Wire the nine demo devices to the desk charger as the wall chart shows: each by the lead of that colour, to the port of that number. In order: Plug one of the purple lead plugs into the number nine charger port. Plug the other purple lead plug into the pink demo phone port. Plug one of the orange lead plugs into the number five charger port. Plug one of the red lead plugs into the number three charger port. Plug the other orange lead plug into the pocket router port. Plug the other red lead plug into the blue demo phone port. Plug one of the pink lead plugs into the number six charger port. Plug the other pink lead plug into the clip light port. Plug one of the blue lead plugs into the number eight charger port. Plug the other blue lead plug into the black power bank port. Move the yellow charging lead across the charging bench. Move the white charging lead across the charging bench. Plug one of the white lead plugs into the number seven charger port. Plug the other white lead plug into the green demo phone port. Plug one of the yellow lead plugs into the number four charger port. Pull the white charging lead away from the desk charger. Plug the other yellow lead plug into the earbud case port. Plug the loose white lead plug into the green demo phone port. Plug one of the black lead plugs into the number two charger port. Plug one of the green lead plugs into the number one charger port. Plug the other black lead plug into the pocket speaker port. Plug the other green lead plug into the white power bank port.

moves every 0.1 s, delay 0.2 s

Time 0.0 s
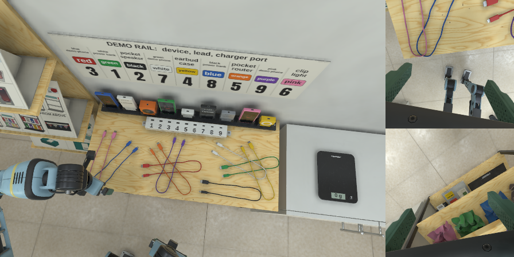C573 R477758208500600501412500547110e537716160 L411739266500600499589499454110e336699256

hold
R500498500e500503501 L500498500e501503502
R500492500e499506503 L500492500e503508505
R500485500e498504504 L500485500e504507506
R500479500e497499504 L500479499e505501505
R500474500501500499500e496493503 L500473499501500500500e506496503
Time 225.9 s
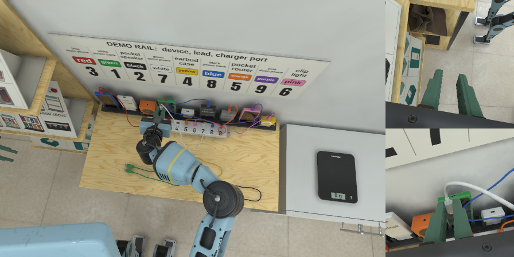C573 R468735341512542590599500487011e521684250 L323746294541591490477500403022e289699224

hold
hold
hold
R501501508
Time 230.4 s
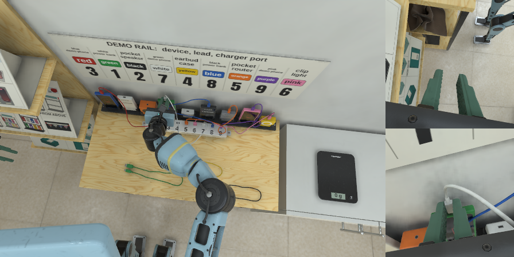C573 R471740353512542590599500487011e516691252 L323746294541591490477500403022e289699224

hold
R500501500
R500501500500500500512
hold
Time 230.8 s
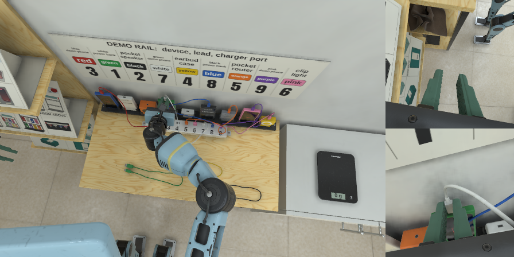C573 R471740353511543589599500487011e516690252 L323746294541591490477500403022e289699224

hold
hold
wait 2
R500496487
R501492473499501502500
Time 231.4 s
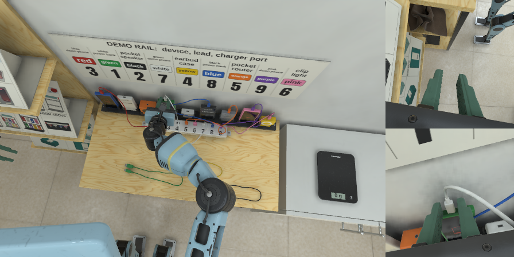C573 R471740353511543589599500487023e516690252 L323746294541591490477500403022e289699224

R502491467496506510500
R502493466492512518500
R501494466489516523500
R500494467488517524500e515493492
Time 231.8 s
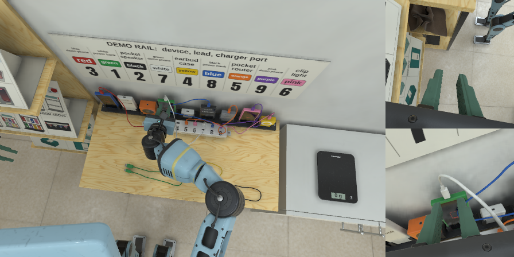C573 R471737342512548587598510481023e522687250 L323746294541591490477500403022e289699224

R501494467487517524500e513494493
R502494467487518524508e515497492
R506496466487519524500e518499490
R510497467487519523500
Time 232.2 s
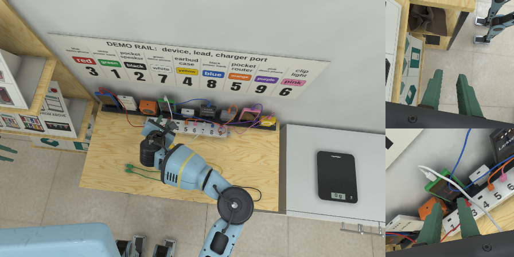C573 R472735327511567574581537454026e529685246 L323746294541591490477500403022e289699224

R515500469486519523500
R517505472486519523500
R516515479486520522500
R513525486485520521500
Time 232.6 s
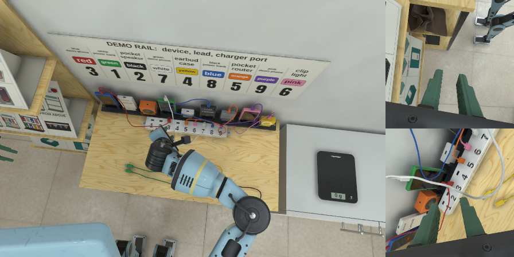C573 R476734313503582557548549427031e538686241 L323746294541591490477500403022e289699224

R507531495485520521500
R501533501485520521500
R500535503485520520500
R499534504484519519500
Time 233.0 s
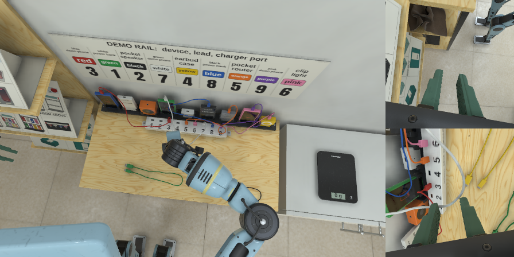C573 R481746308489591539507540409031e545694236 L323746294541591490477500403022e289699224

R498534503484519519500e496521501
R497534502485518518500
R497534501488514514500
R497532501492509509500
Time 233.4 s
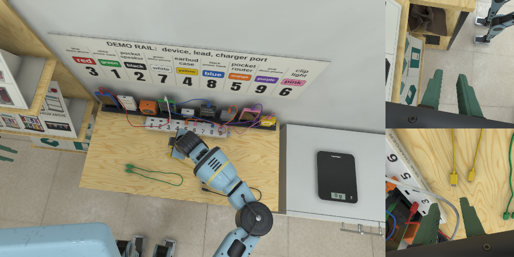C573 R480761310470593523470514406031e544704236 L323746294541591490477500403022e289699224

R498527501496505504500
R499521500
R499512500
hold
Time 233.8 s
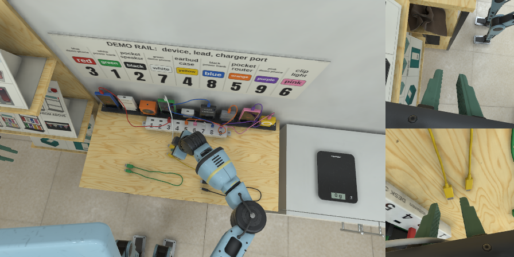C573 R479774310461591517458499409031e542713236 L323746294541591490477500403022e289699224

hold
hold
R497505501
R494509503500501500500
R493513504500502500500
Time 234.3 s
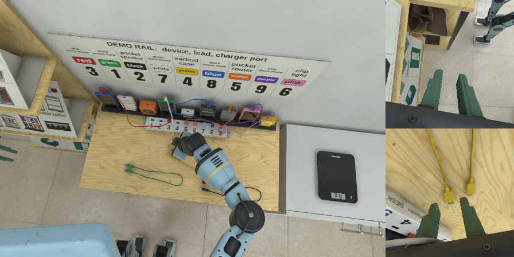C573 R479776310461591517458500409031e541715236 L323746294541591490477500403022e289699224

R494514504501502500500
R496513501e495503503
R499510500
R500506501
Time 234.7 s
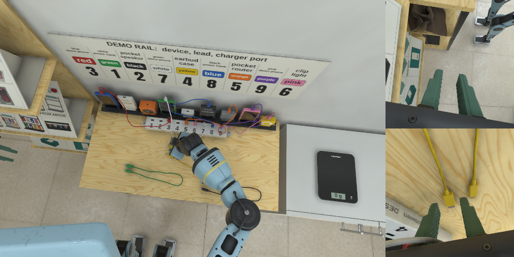C573 R476781312462590518456500410031e538717237 L323746294541591490477500403022e289699224

R499506500
hold
hold
hold
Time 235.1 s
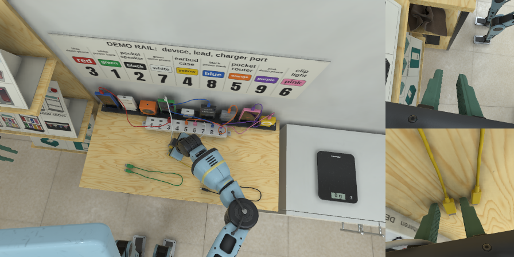C573 R476784312462590519456500410031e538718238 L323746294541591490477500403022e290699224

R500502500499500500469
hold
hold
R498502498500500500500
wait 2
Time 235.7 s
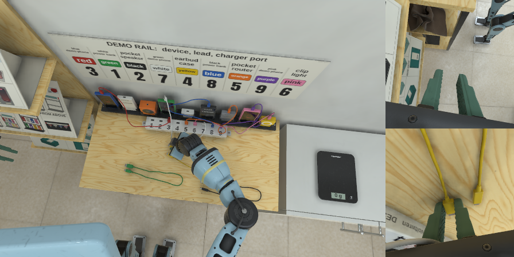C573 R476784312462591519456500410015e537718238 L323746294541591490477500403022e290699224

R500501500501497497500
R501500501503493492500
R502499502507488487500
R503498503510483482500
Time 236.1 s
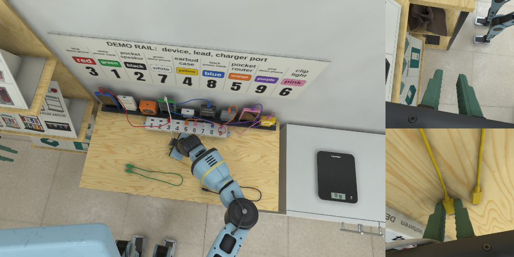C573 R476784312463591519457502410015e537718238 L323746294541591490477500403022e289699224

R504497504511480479500
R504496505512479478500
R504495506512479478500
R503494506512480478500e492485508
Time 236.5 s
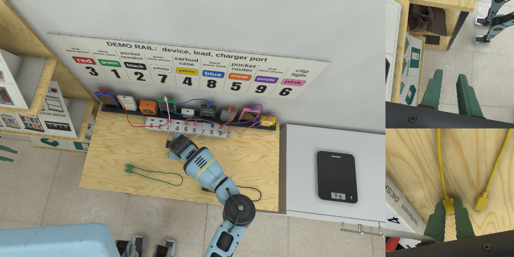C573 R477783313482595525483522404015e535713241 L323746294541591490477500403022e289699224

R502493506512480478500e492485508
R502493506512480478500e493488506
R502493506512479478500e493490505
R501492506512479479500
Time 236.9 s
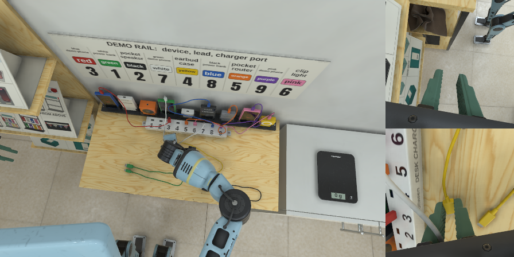C573 R478780316504591540523538411015e531707245 L323746294541591490477500403022e290699224

R501493505512480479500
R500493505512480479500
R499492506512480478500
R499492506512480478500
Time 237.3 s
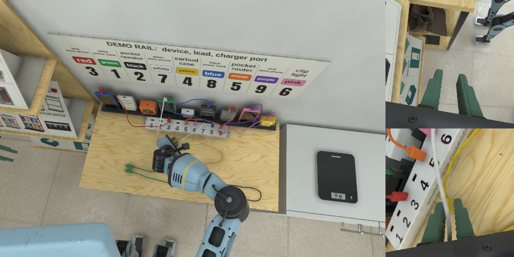C573 R479777319518576562566537435015e528703247 L323746294541591490477500403022e289699224

R499492505512479478500
R498492505512479478500e497492502
R498493504511481480500e499497501
R498492504509484483500e505504497
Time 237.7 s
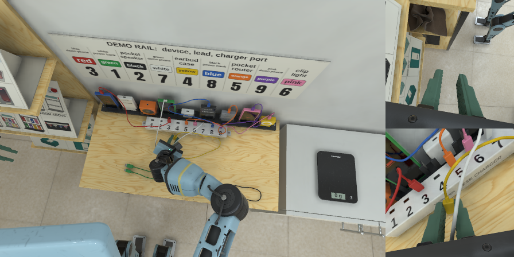C573 R479773321520560578589522461015e527701248 L323746294541591490477500403022e289699224

R498490506506489489500
R498485508503495495500
R498488507
R499493504
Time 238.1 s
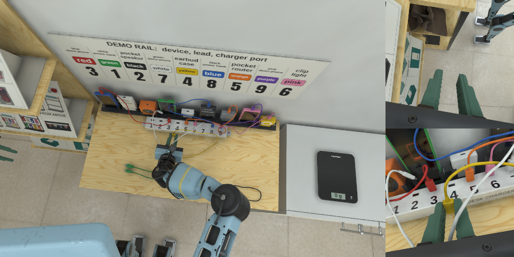C573 R478769323513544589599501485015e528700247 L323746294541591490477500403022e289699224

R500499501
hold
hold
hold
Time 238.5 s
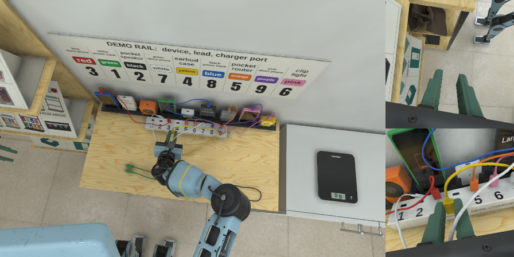C573 R477766325512544589599500486015e528698248 L323746294541591490477500403022e289699224

R502501508
R506501517501499500500
R508502524
R509503526
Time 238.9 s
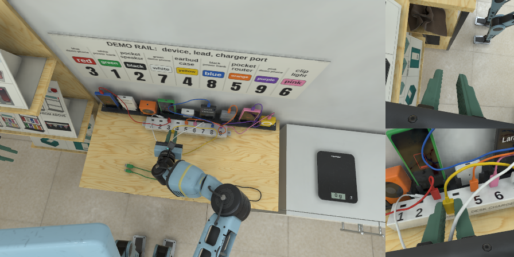C573 R478766328512543589599500486015e527699248 L323746294541591490477500403022e289699224

R506504521
R504505514
R502505508
R501504505
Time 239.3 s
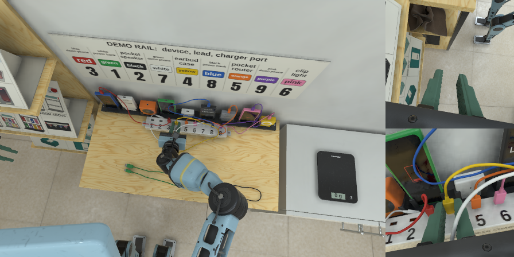C573 R481767337512543590599500487015e525701248 L323746294541591490477500403022e290699224

R501503502
hold
hold
hold
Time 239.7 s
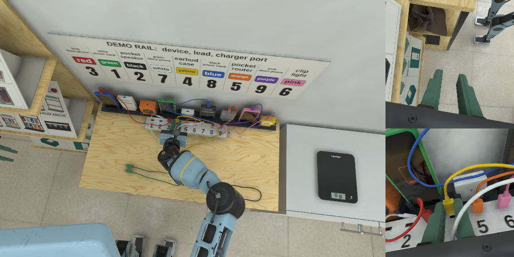C573 R482769339512543590599500487015e524702249 L323746294541591490477500403022e290699224

hold
R500501500
R500504501
R499506501
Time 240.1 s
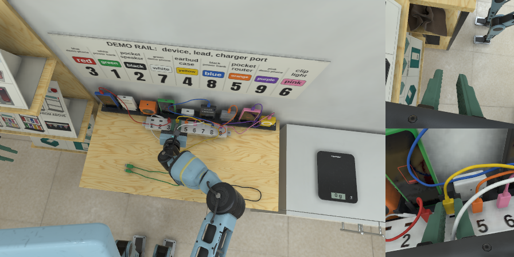C573 R482769339512543590599500487015e524702249 L323746294541591490477500403022e289699224

R499505500
R500504500
R500506500
R500508500
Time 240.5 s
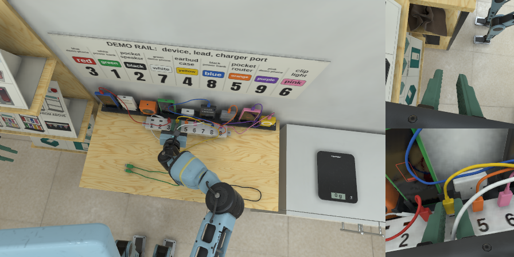C573 R482771339512542590599500487015e524704249 L323746294541591490477500403022e289699224

R500508500499499500500
R499507500
R499507500
R499508500
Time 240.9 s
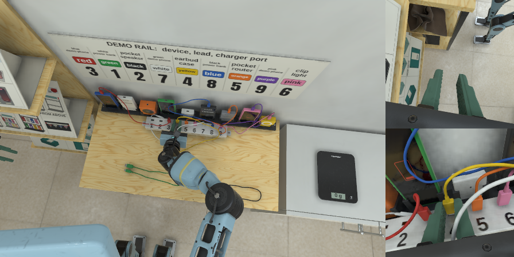C573 R482771339512541590599500487015e524705249 L323746294541591490477500403022e290699224

hold
R499508500
hold
hold
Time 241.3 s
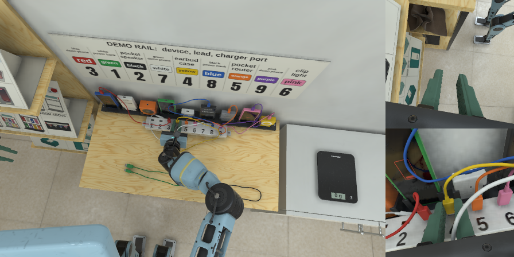C573 R482772339512541591599500487015e524705249 L323746294541591490477500403022e290699224

R499509500
R499510500
R499511500
R499512500
R499509500
R499510500
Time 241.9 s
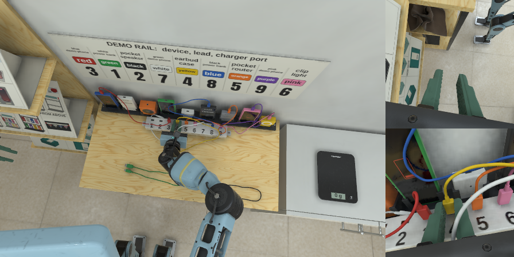C573 R482773339512541591599500487015e523706249 L323746294541591490477500403022e290699224

R499511500
R499512500
hold
hold
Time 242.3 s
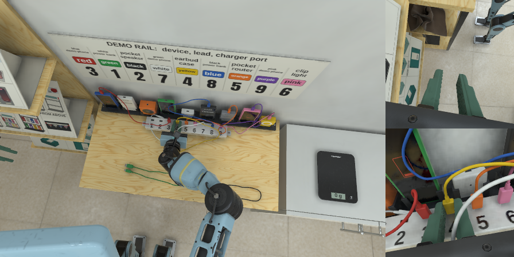C573 R482773339512540591599500487015e523706249 L323746294541591490477500403022e290699224

R500503501498500500500
R500505500497500501500
R499502500
R499500500
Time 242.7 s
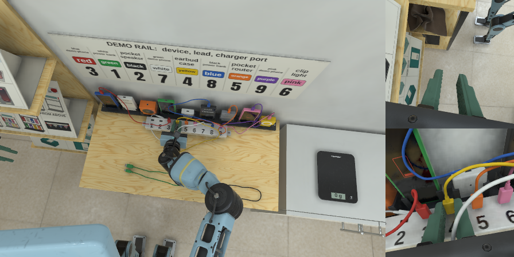C573 R482773339512541590599500487015e523706249 L323746294541591490477500403022e289699224

R499499500
hold
R499499500500499500500
hold
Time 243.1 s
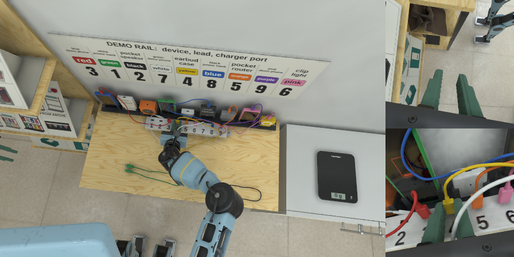C573 R482773339512543590599500487015e524705249 L323746294541591490477500403022e289699224

hold
R499500500
R499500500500500500512
hold
hold
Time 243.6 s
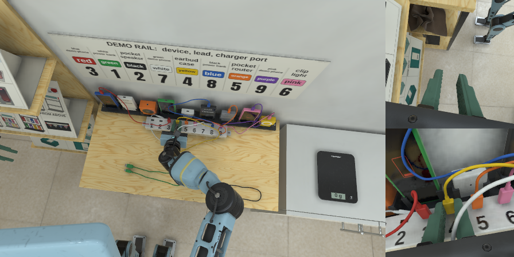C573 R482773339511543590599500488015e524705249 L323746294541591490477500403022e289699224

hold
hold
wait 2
R500500493
R499499486
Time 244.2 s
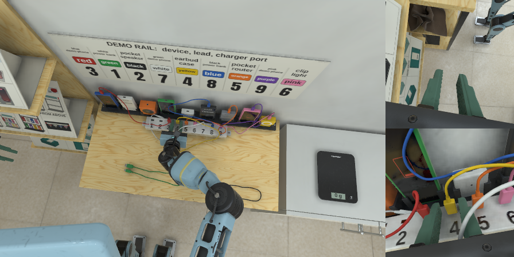C573 R482773339511543590599500488027e524705249 L323746294541591490477500403022e289699224

R498497480
R497497475
R497496473
R497496473e509494496
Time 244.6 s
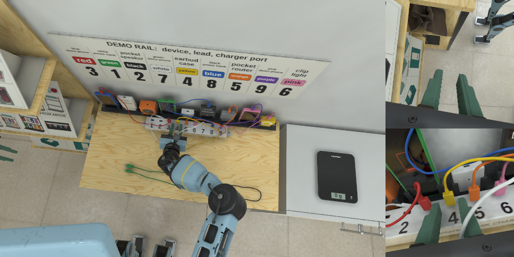C573 R481772332511543590599500488027e528704247 L323746294541591490477500403022e289699224

R497495473
R497494473
R497493474
R497493475
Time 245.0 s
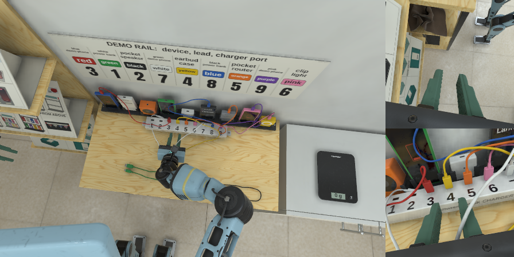C573 R480770322511543590599500488027e531702246 L323746294541591490477500403022e289699224

R497493478
R498493481
R498495486
R498497490e500497500
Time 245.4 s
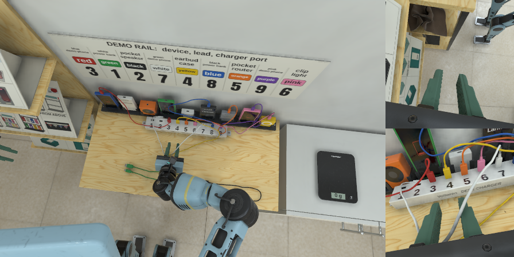C573 R478767311511543590599500488027e534701244 L323746294541591490477500403022e289699224

Re499497501
hold
hold
hold
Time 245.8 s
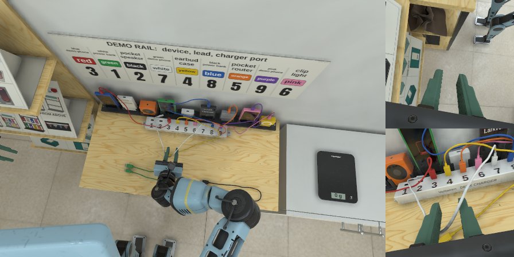C573 R478765306511543590599500488027e535700243 L323746294541591490477500403022e289699224

R500500499
hold
R496501501
R490501503
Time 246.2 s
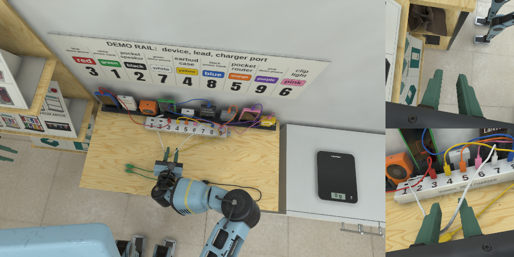C573 R478765306511543590599500488027e535700243 L323746294541591490477500403022e290699224

R481502504
R474503506
R470504507
R470503507
